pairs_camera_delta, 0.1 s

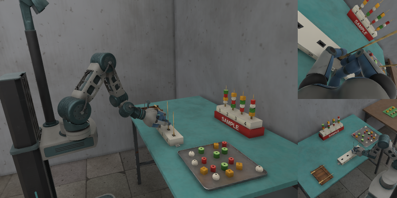R 108 138 1185, 87 31 39, 31 28 -91, 7, tips 0 -14 158, -13 0 134, 0 12 158, 23 0 98. Base. Camera 574, -6 -95 -29

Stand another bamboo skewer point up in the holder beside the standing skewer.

position x=+0 y=+13 z=+4 grip=-7 thumb thumb_x=+0 thumb_y=+6 thumb_z=-3 index index_x=-2 index_y=+0 index_z=-2 middle middle_x=+0 middle_y=-9 middle_z=-4 ring ring_x=+1 ring_y=+0 ring_z=+1 | base forward=+0 left=+0 turn_left=+0.0
